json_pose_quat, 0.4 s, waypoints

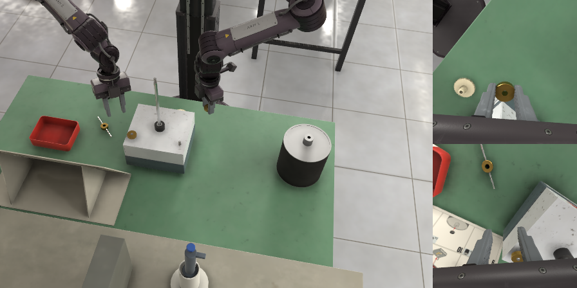R 493 -145 923, 20 8 -98, -59 81 -5, 38. L 376 138 880, 0 0 -100, 77 64 0, 27. Base. Camera 1376 309 2025, -59 -8 -80, -18 98 4
{"right": {"position": [0.493, -0.145, 0.923], "rotation": [0.109, -0.310, 0.944, 0.008], "gripper": 0.038}, "left": {"position": [0.376, 0.138, 0.880], "rotation": [0.001, -0.422, -0.907, 0.002], "gripper": 0.027}, "base": [0.000, 0.000, 0.000]}

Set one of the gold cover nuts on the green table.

{"right": {"position": [0.514, -0.120, 0.936], "rotation": [0.067, -0.138, 0.988, 0.018]}, "left": {"position": [0.333, 0.138, 0.835], "rotation": [-0.001, -0.578, -0.816, 0.004], "gripper": 0.016}}
